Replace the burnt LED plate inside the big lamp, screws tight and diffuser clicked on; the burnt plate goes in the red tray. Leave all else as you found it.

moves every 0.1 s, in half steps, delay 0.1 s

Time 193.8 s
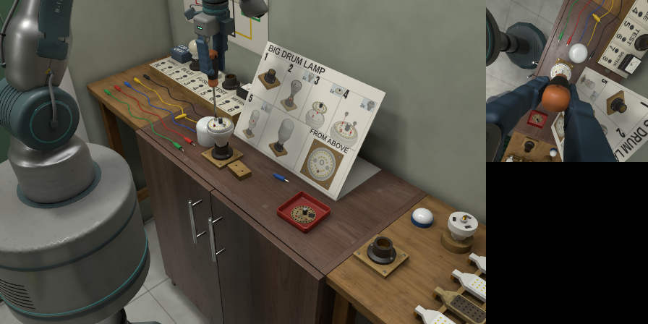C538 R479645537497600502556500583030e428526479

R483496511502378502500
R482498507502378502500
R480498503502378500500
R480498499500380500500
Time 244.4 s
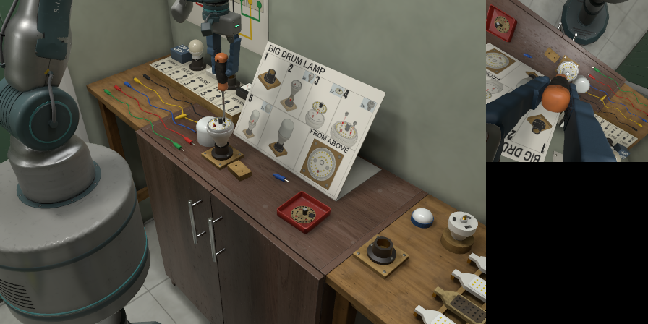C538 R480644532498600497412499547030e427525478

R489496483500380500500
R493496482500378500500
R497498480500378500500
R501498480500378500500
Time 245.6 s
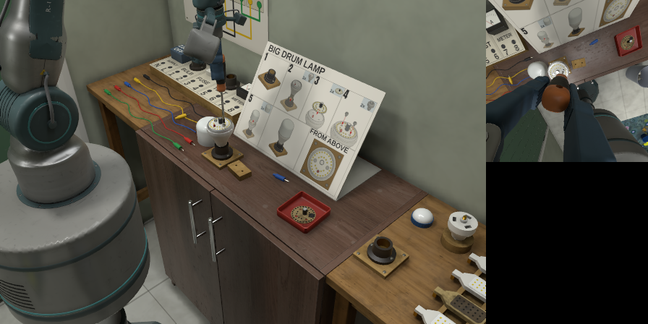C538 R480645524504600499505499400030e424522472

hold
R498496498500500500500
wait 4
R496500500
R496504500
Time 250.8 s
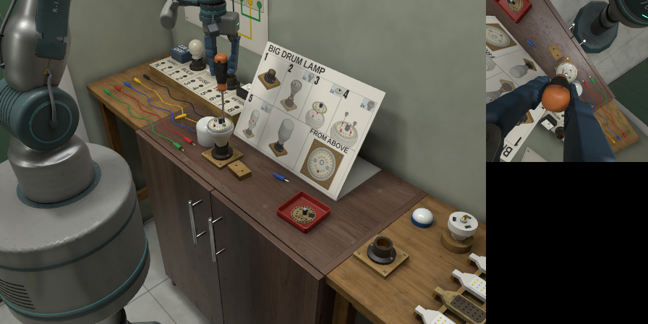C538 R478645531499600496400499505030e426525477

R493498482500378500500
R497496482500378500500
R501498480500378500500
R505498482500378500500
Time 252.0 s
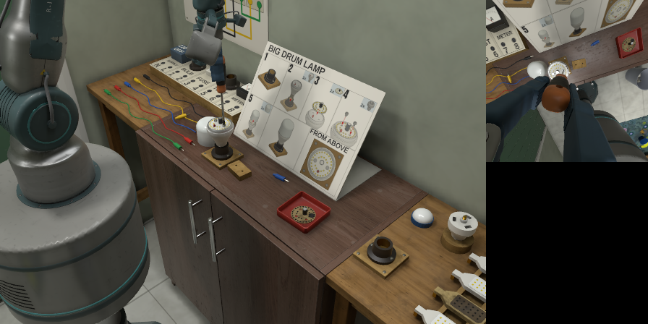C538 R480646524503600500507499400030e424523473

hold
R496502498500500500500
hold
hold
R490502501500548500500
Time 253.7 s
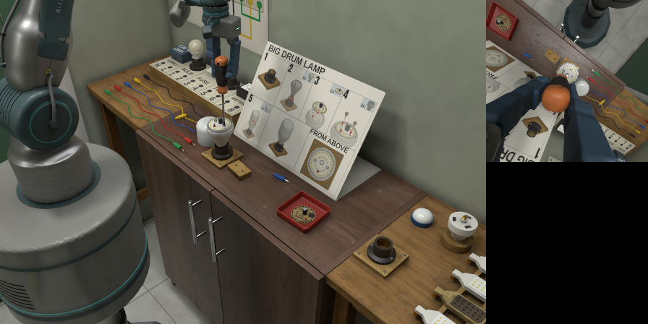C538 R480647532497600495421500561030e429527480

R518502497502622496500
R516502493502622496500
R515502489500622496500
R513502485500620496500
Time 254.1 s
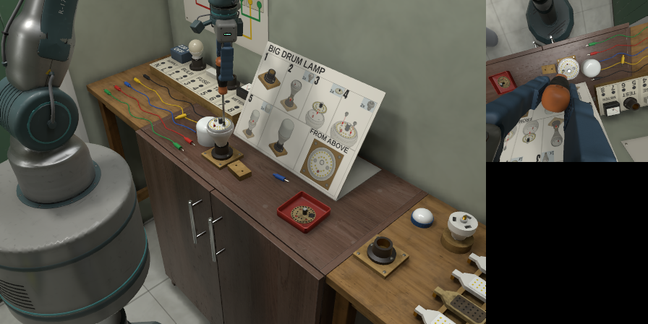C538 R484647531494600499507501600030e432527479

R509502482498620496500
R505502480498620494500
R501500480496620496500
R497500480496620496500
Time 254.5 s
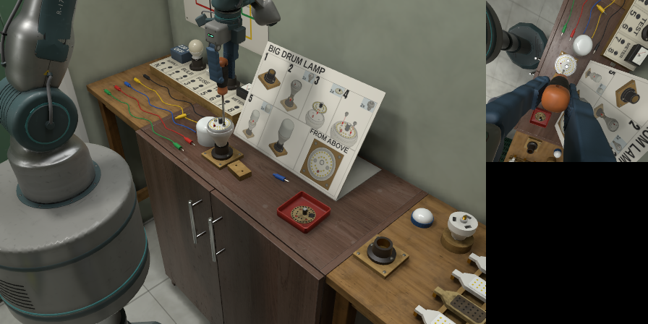C538 R486647528496600504581501559030e431526476

R495500480496612498500
R497492488
R498486500496500498500
R502484508498438498500
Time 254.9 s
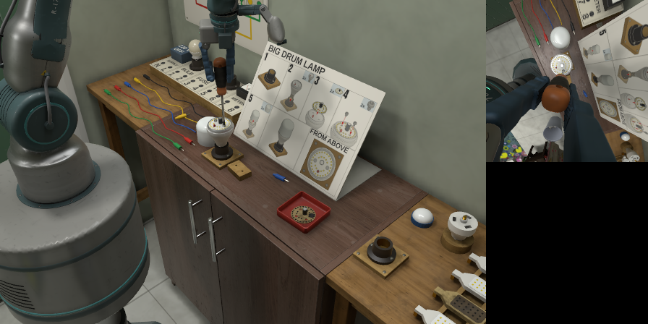C538 R485647526498600505600502503030e429525474

R499490516500398498500
R499494518502382500500
R495498518502380500500
R491498516504380500500
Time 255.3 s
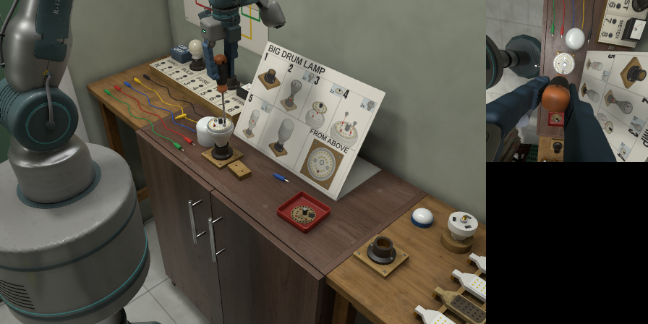C538 R486645528497600502579501561030e430526476

R487498513504380500500
R483496511502378502500
R482496509502378502500
R482498505502378500500
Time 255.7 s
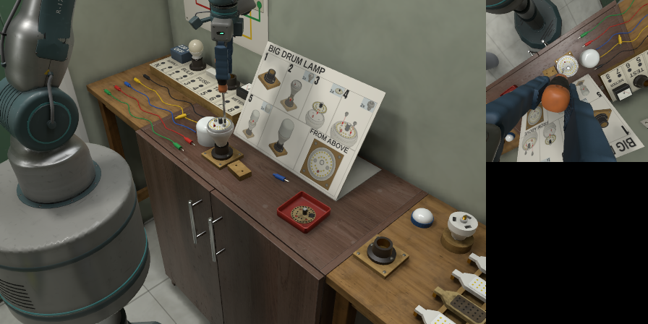C538 R484645531496600500503500600030e430526478

R480498501502380500500
R480498497502378500500
R480496493500378500500
R483498489500378500500
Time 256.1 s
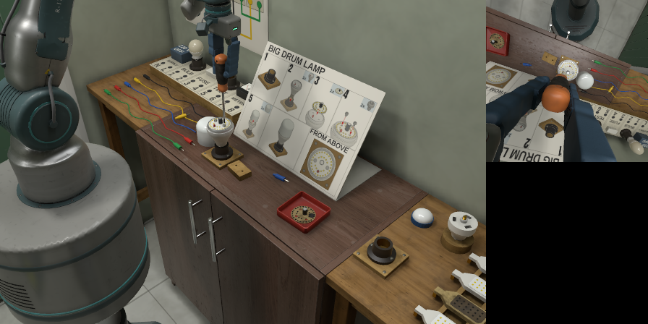C538 R480645532497600498418499557030e428526478

R485498485500380502500
R489498483500378502500
R493496482500378500500
R497496482500378500500
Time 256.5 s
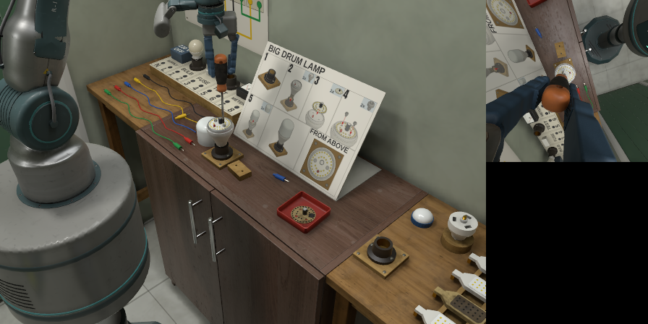C538 R478645530499600496402499483030e426524477

R501498480500378500500
R505498482500378500500
R507498482500384498500
R507498486500408498500
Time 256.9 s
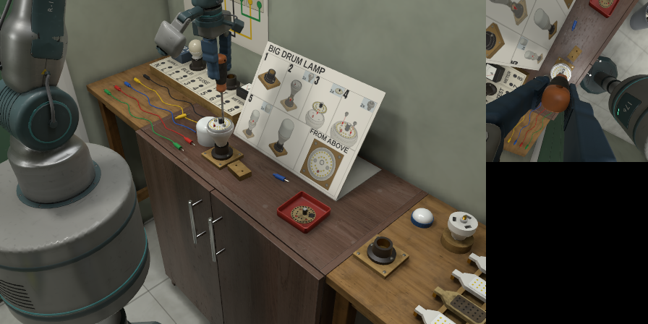C538 R478645526502600498452499412030e424523474

R506498492500434498500
R502498496500460500500
R500498498500478500500
R498504498500490500500
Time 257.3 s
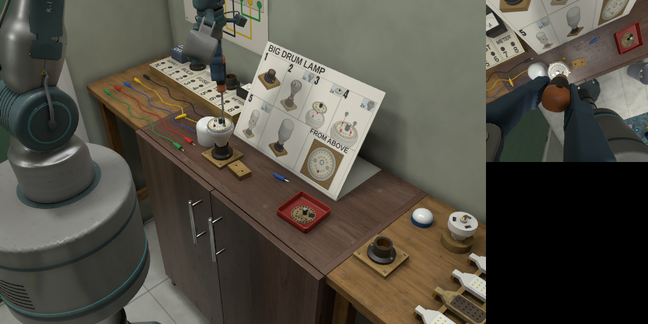C538 R480645524503600500502499400030e424523473

R498510498
R498508498
R498502498500500500500
hold
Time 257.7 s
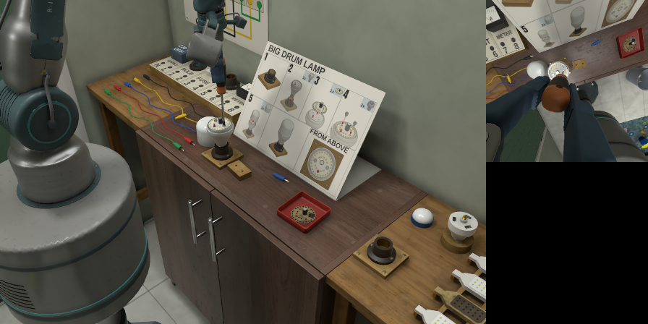C538 R480647524503600500507500400030e425523473

hold
R488502501500550500500
R482502505500598500500
R481502511498620500500
R485500515500620502500
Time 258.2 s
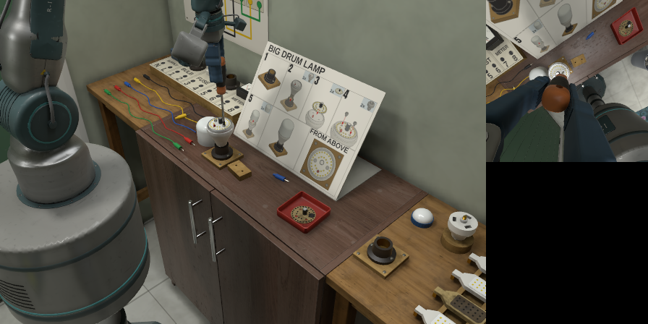C538 R479647525504600499473500404030e424523473

R491502518500620504500
R495502518502620502500
R499502518502620502500
R503502518502622502500
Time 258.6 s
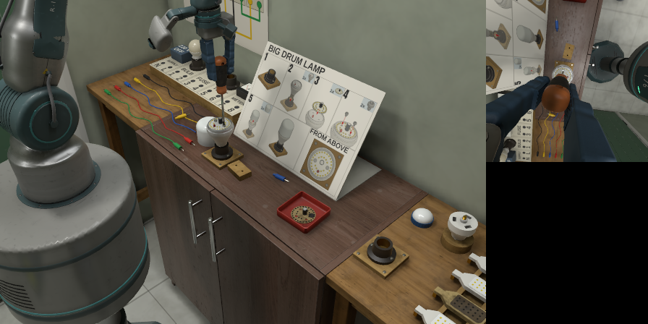C538 R477647529502600495405500468030e426525478

R509502516504622500500
R511502513504622500500
R514502509504620498500
R516502507504620498500
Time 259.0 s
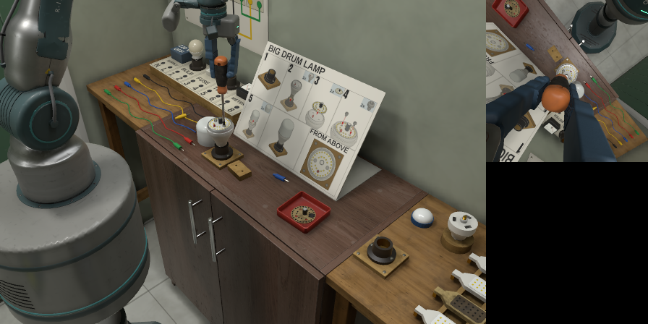C538 R479647532498600495410500543030e428526480

R518502503502622498500
R518502499502622498500
R516502493502620496500
R515502489502620494500
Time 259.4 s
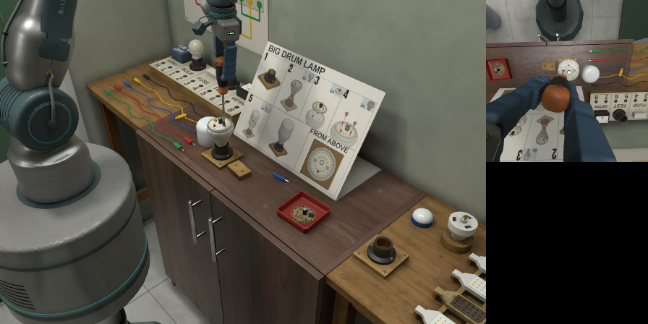C538 R483647532494600497474501597030e432528480

R513502485500622494500
R511502483498622496500
R507502480498622496500
R503500480498622496500
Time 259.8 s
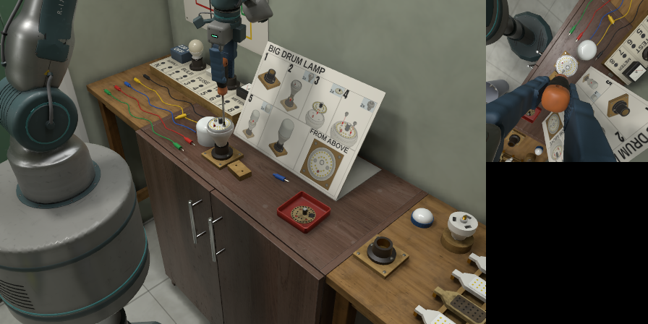C538 R486647529494600502557501582030e432527477

R497500480496620496500
R495500482496610496500
R495492490
R498484498496500498500
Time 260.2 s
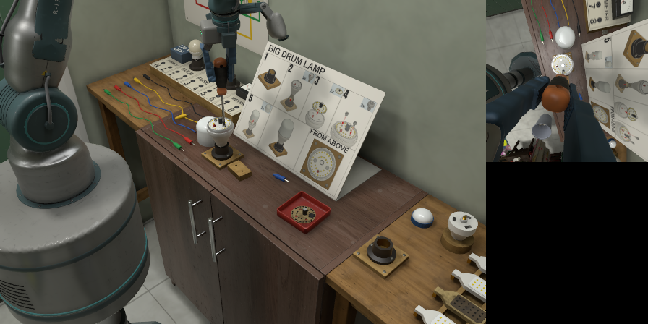C538 R486647526498600505599501511030e430525474

R502484508498440498500
R501490514500400500500
R499496518502382500500
R495498518502380500500
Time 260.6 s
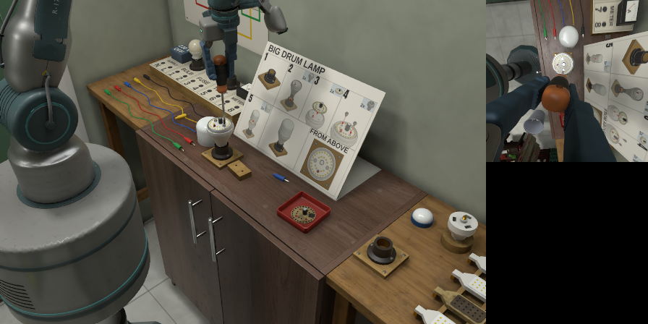C538 R486645527498600503591501542030e430525475

R491498516504380500500
R487496513504378500500
R483496511502378500500
R482498509502380502500
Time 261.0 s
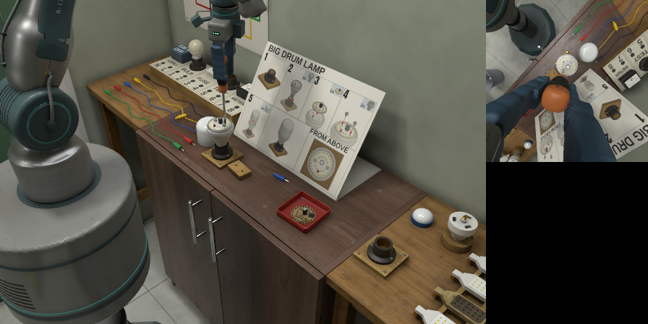C538 R485645531496600501525500597030e430526477

R482498507502380502500
R482498501502378500500
R480498497500378500500
R480496493500378500500
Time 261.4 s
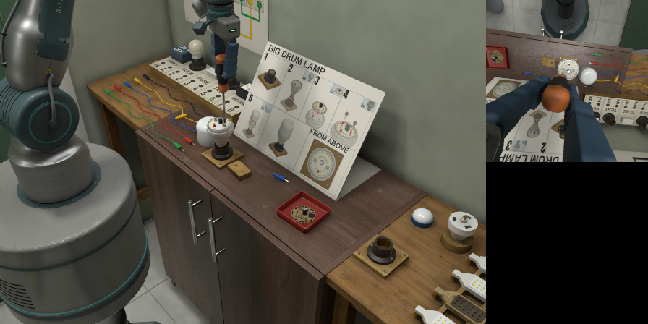C538 R482645532496600498441499581030e429526479

R483496489500378502500
R485498485500378502500
R489498483500378500500
R493498482500378500500
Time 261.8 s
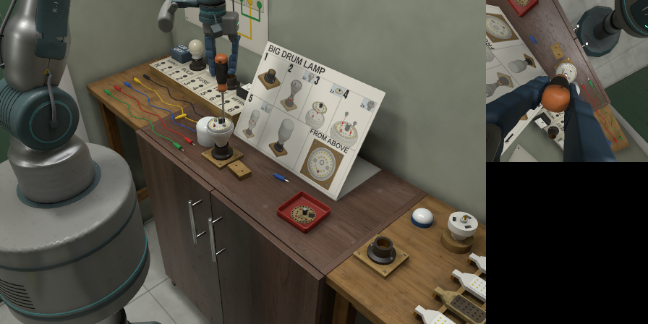C538 R478645531499600496400499505030e426525478

R497496482500380500500
R499498480500380500500
R505498482500378500500
R507498482500382500500
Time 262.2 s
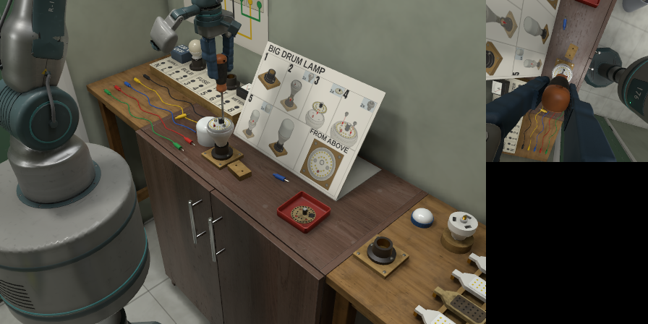C538 R478645527502600497433499426030e424523475

R507498486500406500500
R506498492500434498500
R502498496500460498500
R500498498500478500500
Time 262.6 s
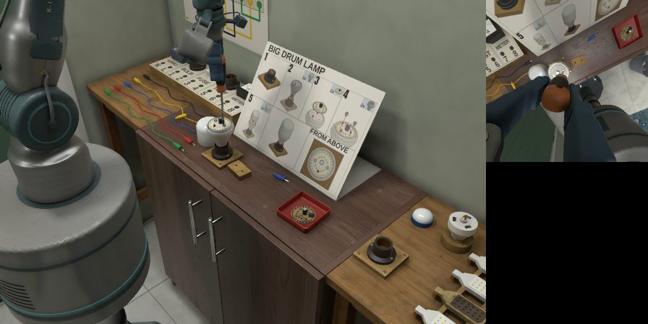C538 R480646524503600499496499400030e424523473

R498504498
R498510498502498500500
R498508498
hold
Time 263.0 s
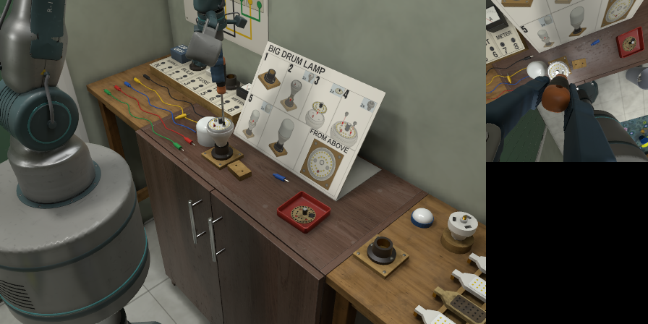C538 R480647524503600500506500400030e425523473

hold
R490502501498540500500
R482502505498582500500
R482502507498600500500
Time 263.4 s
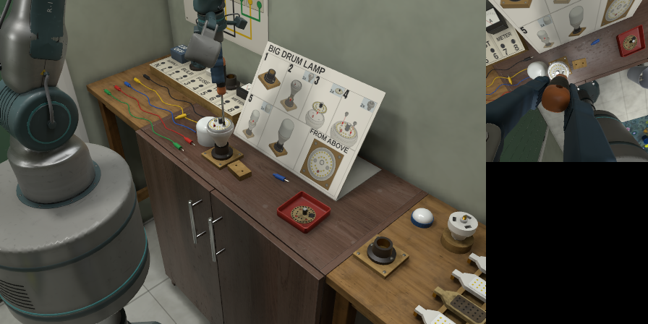C538 R480647524503600500497500400030e425523473

R485502511500602502500
R491502514500602504500
R493502514502602504500
R495502514502602502500
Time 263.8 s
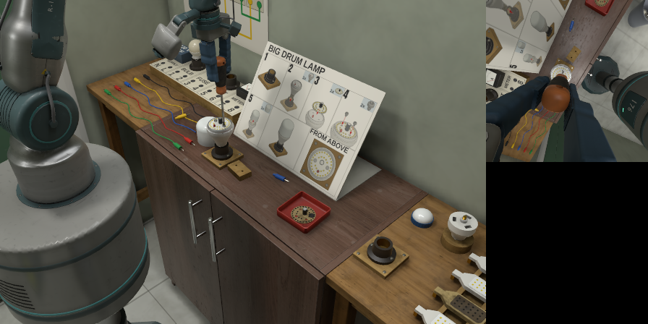C538 R477647527504600496431500428030e424524475

R497502516502602502500
R501502516502602502500
R505502514502604502500
R507502512502604500500
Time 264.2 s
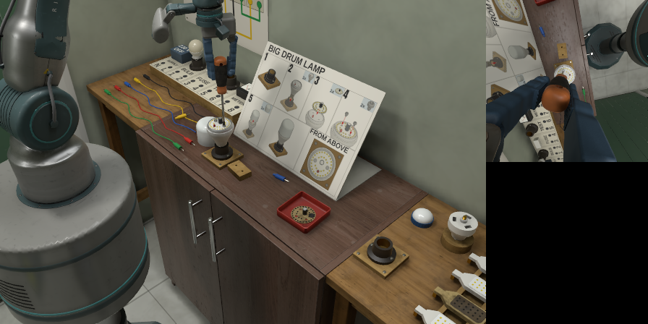C538 R478647530500600495400500493030e426525478

R509502511504602500500
R512502507504602498500
R514502505504602498500
R514502503502602498500
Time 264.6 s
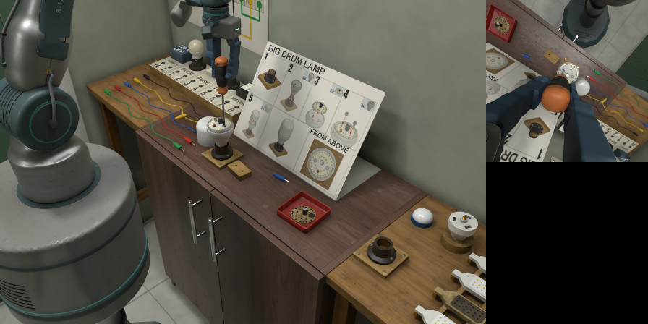C538 R480647532497600495422500562030e429527480

R516502501502602498500
R514502497502602496500
R512502493502604496500
R513502489502604496500
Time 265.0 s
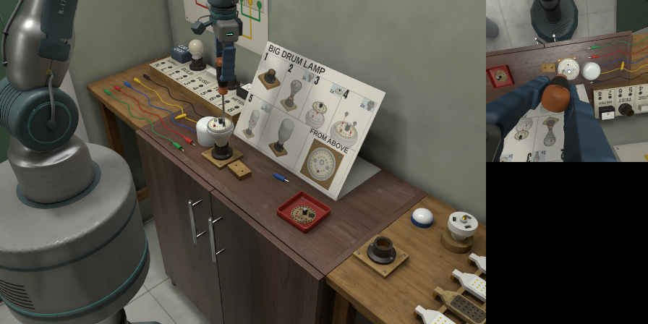C538 R483647532494600498484501599030e432528480

R511502489500602496500
R509502486498602496500
R505502484498602496500
R503500482498602496500
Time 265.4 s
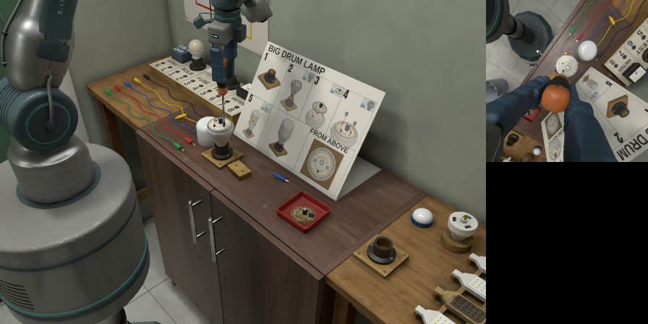C538 R486647530494600502555501584030e432527478

R499500482498602496500
R497500482496602496500
R495500484496596496500
R497500488496562498500
